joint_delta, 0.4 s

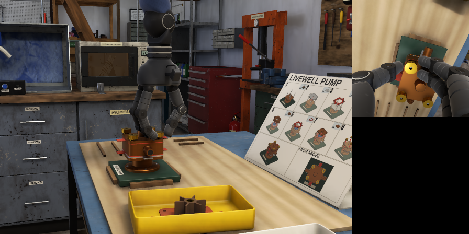R joints 121 21 -119 125 -60 15 9, 592 -26 135, 0 0 -100, -100 -2 0, 27, tips 0 -26 176, 15 24 178, -15 25 178. Torso joints 657. Base. Camera 152 -927 331, 47 87 -16, 88 -47 1

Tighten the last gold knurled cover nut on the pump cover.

R521487474501530504062499t500500500i500500500m500499500 B500500500
